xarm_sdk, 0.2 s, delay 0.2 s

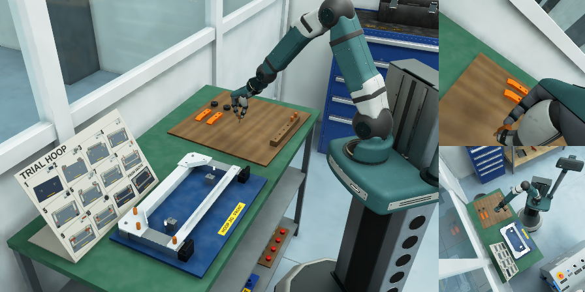R 307 -473 949, -1 0 -100, 45 -89 0, 2, tips 15 33 124, 16 56 125, 7 45 63. Base. Camera 817 875 1746, -25 -80 -55, -95 30 1
arm.set_servo_cartesian([307.3, -473.3, 949.4, -179.9, 0.5, 26.7])
arm.set_gripper_position(15)
arm.move_thumb(14.9, 33.5, 124.2)
arm.move_index(16.1, 55.9, 125.1)
arm.move_middle(6.8, 44.6, 63.3)
base.move(0.0, 0.0, 0.0)

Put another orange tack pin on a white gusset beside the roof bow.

arm.set_servo_cartesian([423.4, -427.0, 948.5, -180.2, -0.1, 39.0])
arm.set_gripper_position(0)
arm.move_thumb(16.2, 46.2, 120.2)
arm.move_index(18.1, 43.1, 120.2)
arm.move_middle(6.7, 44.6, 63.2)
